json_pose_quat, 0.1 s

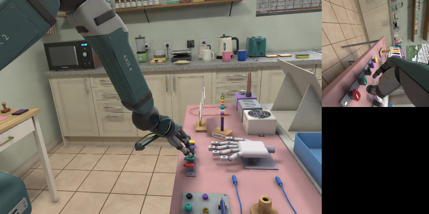R 519 -375 55, 2 -59 -81, 100 -2 4, 14, tips 15 27 124, 16 67 126, 6 43 74. Base. Camera -173 -402 452, 93 15 -32, 14 -99 -7
{"arm": {"position": [0.519, -0.375, 0.055], "rotation": [0.229, 0.682, 0.663, -0.208], "gripper": 0.014, "thumb": [0.015, 0.027, 0.124], "index": [0.016, 0.067, 0.126], "middle": [0.006, 0.043, 0.074]}, "base": [0.000, 0.000, 0.000]}

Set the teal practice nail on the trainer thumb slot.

{"arm": {"position": [0.517, -0.375, 0.051], "thumb": [0.015, 0.026, 0.125], "middle": [0.006, 0.043, 0.075]}}
